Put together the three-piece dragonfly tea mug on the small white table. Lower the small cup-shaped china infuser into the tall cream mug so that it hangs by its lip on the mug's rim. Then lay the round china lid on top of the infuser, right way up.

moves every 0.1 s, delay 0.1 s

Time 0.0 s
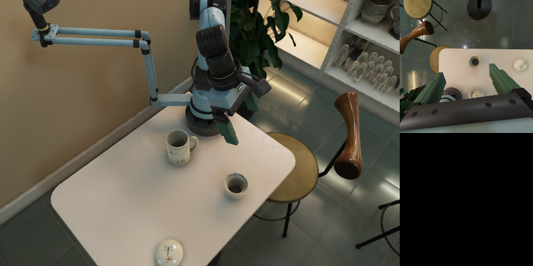C554 R523633354534593489448509415094

hold
R501503500499495502500
R502508500498488504500
R503513501497479507500
R504516501496471510500
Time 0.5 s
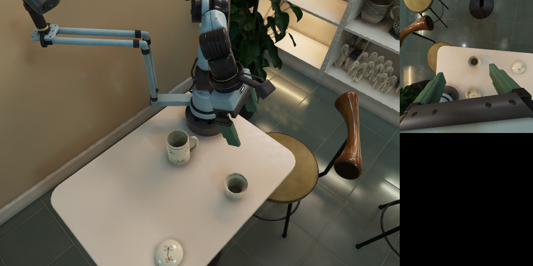C554 R524636354531595491461505408094

R504517501495467511500
R503517501495466511500
R502516501496466511500
R502515501497466510500
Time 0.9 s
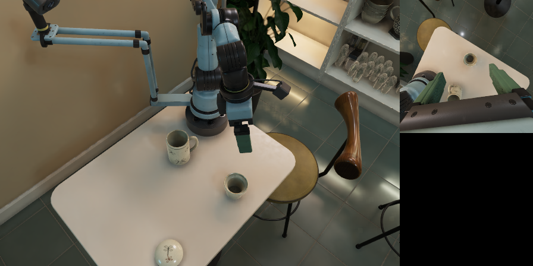C554 R525643355519598497506495400094

R502515500497466510500
R502514500498465510500
R502514501498465510500
R502513501499465510500
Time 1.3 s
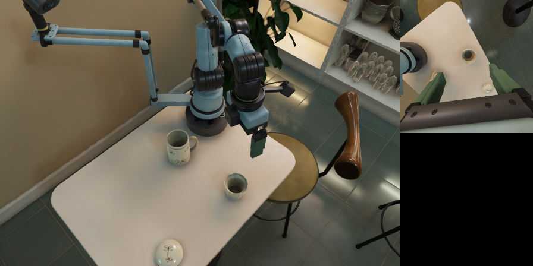C554 R526649355506600499553496415094

R501513500500465510500
R501512500500466510500
R501513500501465511500
R501513500501465511500
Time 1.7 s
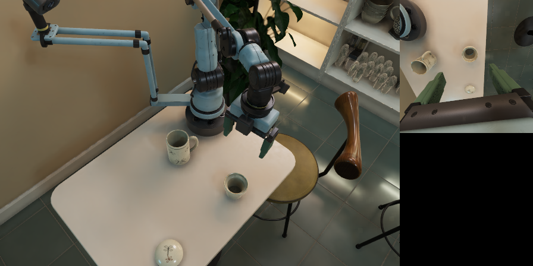C554 R526654355492600498586506449094

R501512499502465511500
R500512499503466511500
R500512499504466511500
R501512499505466511500
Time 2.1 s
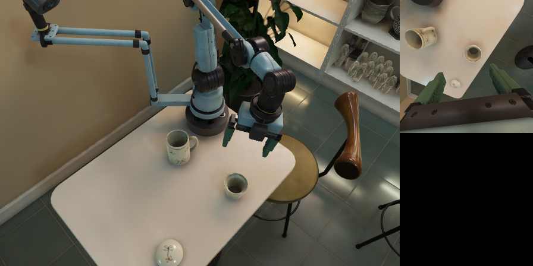C554 R526659355478597494597522495094

R501512499505466512500
R501512499505466513500
R501512499506466513500
R501512499507467513500
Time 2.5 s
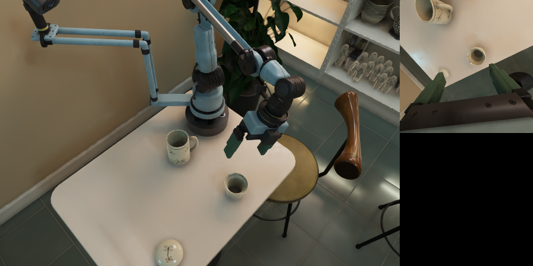C554 R527664354465593487584537541094

R500512499508468514500
R500513498508468515500
R501513498509468515500
R501513498509468516500
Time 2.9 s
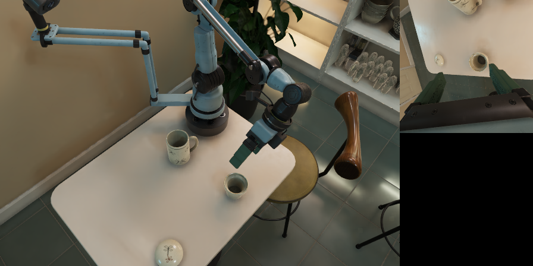C554 R527669354454586479548544576094

R501513498510470517500
R500514498510470518500
R500515498511471518500
R501515498512471519500
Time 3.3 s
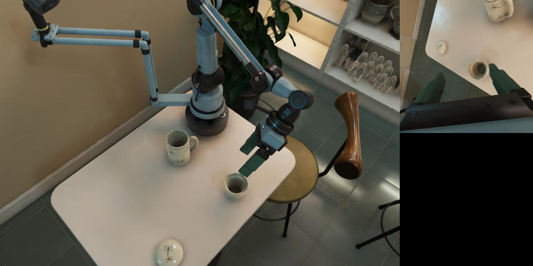C554 R527674353446578470508540591094

R500516498513473520500
R500518498513473521500
R499519497513475521500
R499519497512478520500
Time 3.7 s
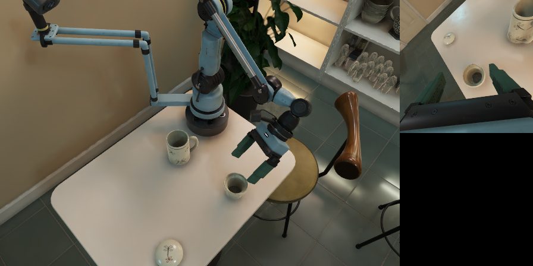C554 R527681352438568460464520591094

R498519497510484516500
R498520498507491510500
R498515499504496505500
R499508500
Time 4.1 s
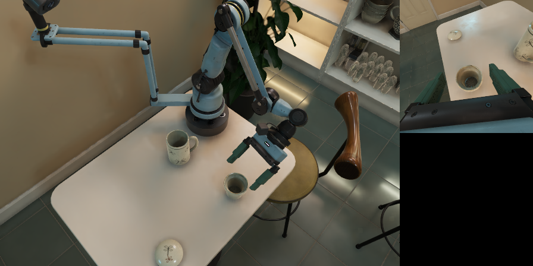C554 R526688351434560455444501583094

R499502500500500500500
hold
hold
R496508497
R492516494
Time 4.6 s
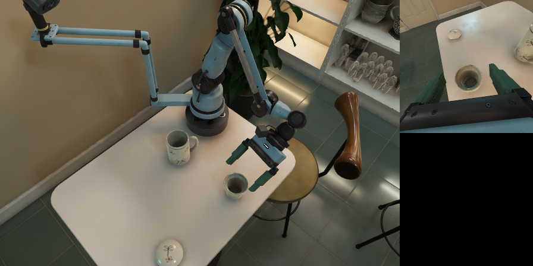C554 R526690351433559455444500583094

R491519494
R493517496
R496513498
R499509499
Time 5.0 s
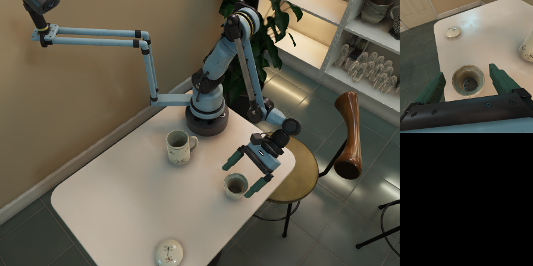C554 R523697349433559455444500583094

R500504500
hold
hold
R500500500500500500462
hold
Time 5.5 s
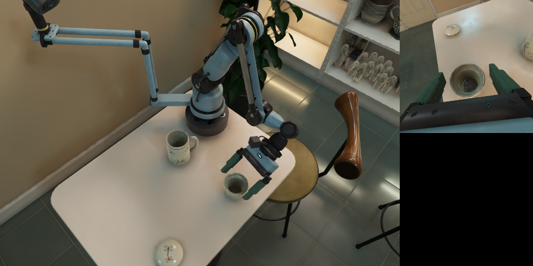C554 R523698349433559455444500583094

hold
hold
hold
hold
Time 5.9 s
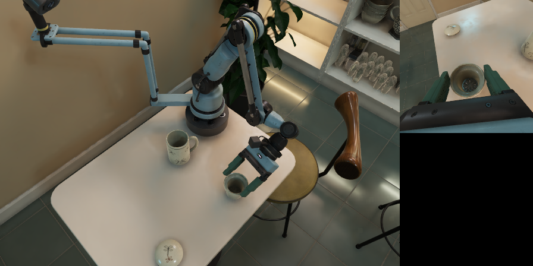C554 R523698349433559455444500583072

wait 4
R500491501
R498480502500501500500
R494466505500504500500
R488456509500507500500
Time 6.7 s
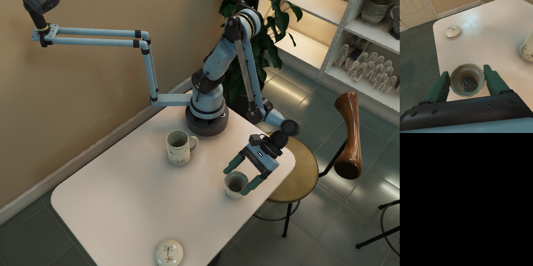C554 R522695349433560455444500583072

R480453515500511501500
R473455520499514501500
R467462525499516501500
R462467530500517501500
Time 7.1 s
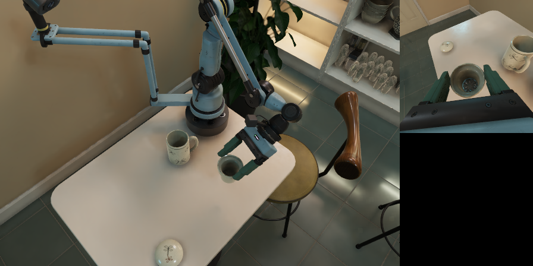C554 R514675355427560467459500591072

R459474533500517501500
R458480534500517500500
R457487534500517500500
R456492535500516501500
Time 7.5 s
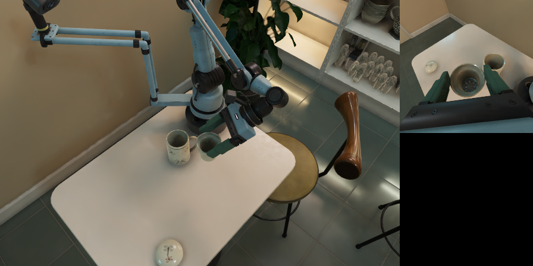C554 R497666368422560485481500598072

R459498532500513501500
R464503528500510501500
R473507521500507501500
R482508514
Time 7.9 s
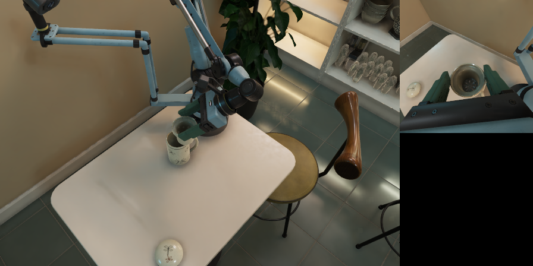C554 R481665380420560498498500600072

R490506507
R497502502500500500500
R500500500
hold
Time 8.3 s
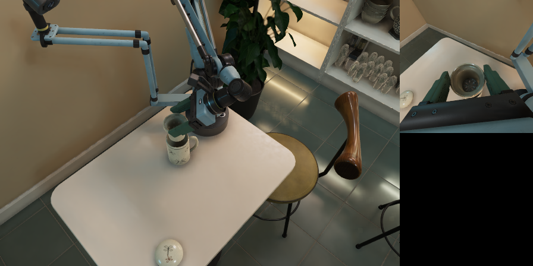C554 R478667383420559500500500600072

hold
R500510500
R500521499
R499529499
R500531499
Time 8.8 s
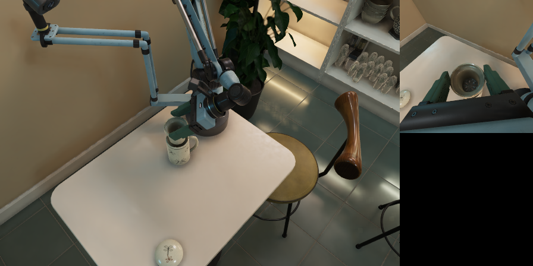C554 R477674383419559500500500600072

R500527500
R500520500
R500513500
R500508500
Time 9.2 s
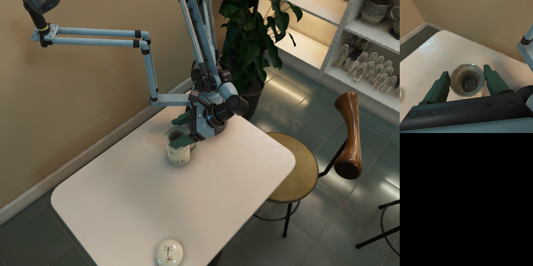C554 R477682383419559500500500600072

hold
hold
hold
R500501500500500500522
hold
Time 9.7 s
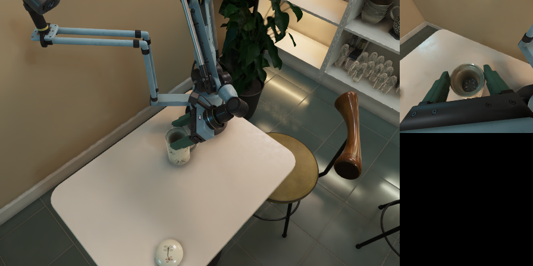C554 R477684383419559500500500600072

hold
hold
hold
hold
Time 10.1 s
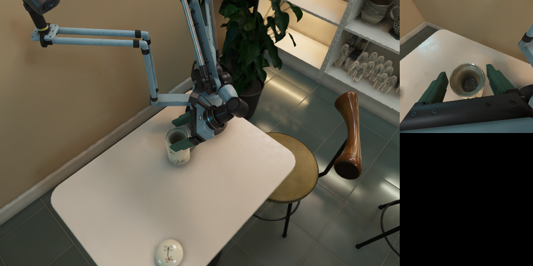C554 R477684383419559499500500600094

hold
hold
R504488498
R507476493
R509469480
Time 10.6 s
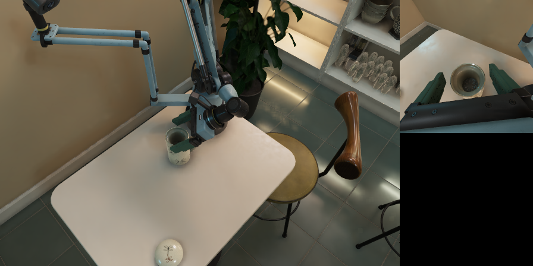C554 R478681382419559500500500600094

R509470465
R508478453
R505488446500499501500
R502498444
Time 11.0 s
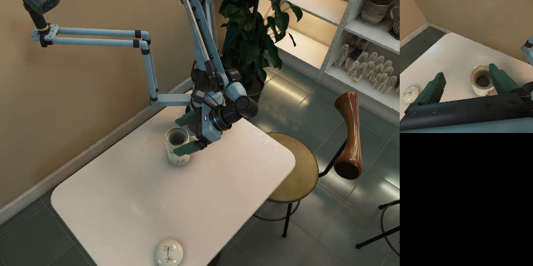C554 R482671368420559500500500600094

R500504443
R498509443500499500500
R498512444500498501500
R497515445
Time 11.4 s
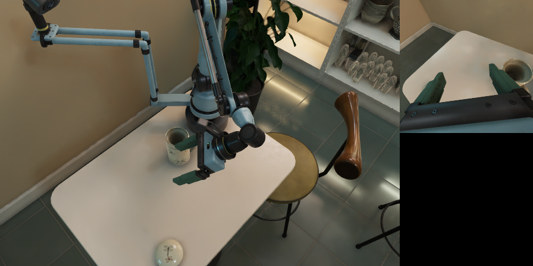C554 R482672348419559500499500600094

R497518445
R496522447499499500500
R496525448499498501500
R495529452
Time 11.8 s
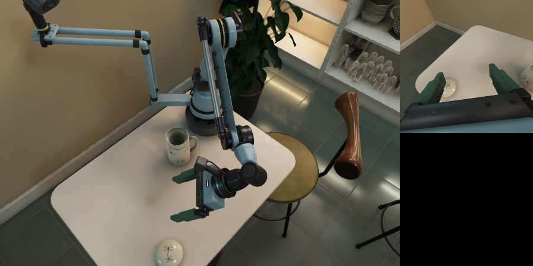C554 R482679326418558498498500600094

R495533455
R494537464500499500500
R494538473
R495532484
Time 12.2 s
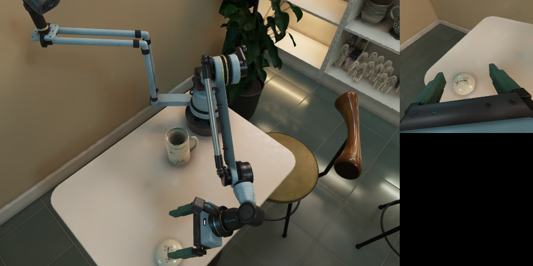C554 R479694307418557497496500600094

R497524493
R499513498
hold
R500501500
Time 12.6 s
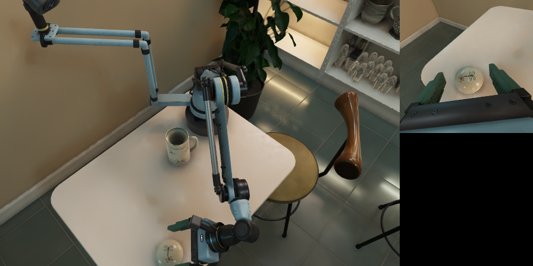C554 R478702304418557497496500600094

hold
hold
R495507500
R490515500
R489519500
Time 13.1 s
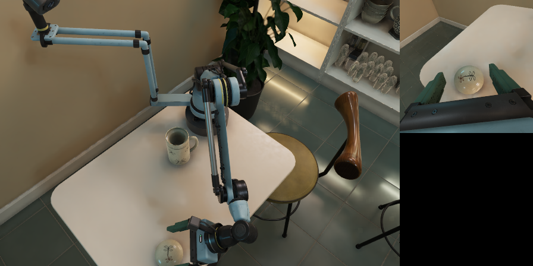C554 R476705304418557497496500600094

R493518501
R496514501
R498509500
hold
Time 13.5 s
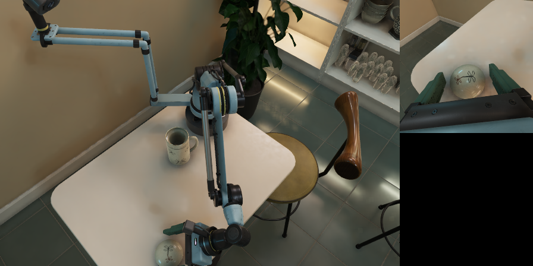C554 R474711304418557497496500600094

hold
hold
R501500500500500500468
hold
R500500500
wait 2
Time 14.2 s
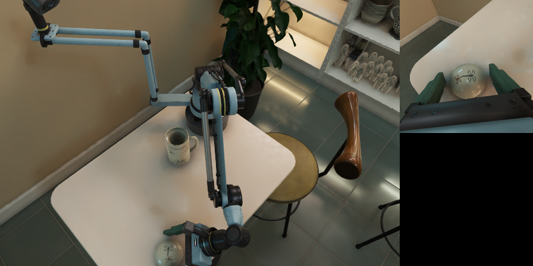C554 R474711304418557497496500600087

hold
hold
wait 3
R500490501
R500479503
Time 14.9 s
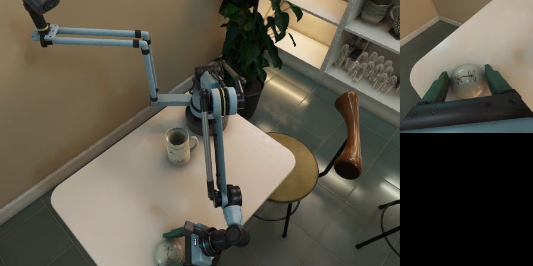C554 R474711304418557497496500600077

R501465509
R501456516
R502453526
R502456534
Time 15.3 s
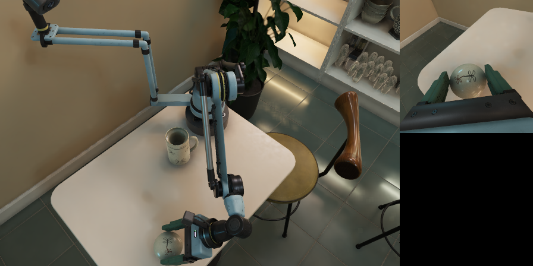C554 R475696308418557497496500600077

R502461542500501501500
R502467546
R503473549500501500500
R503477552500502500500
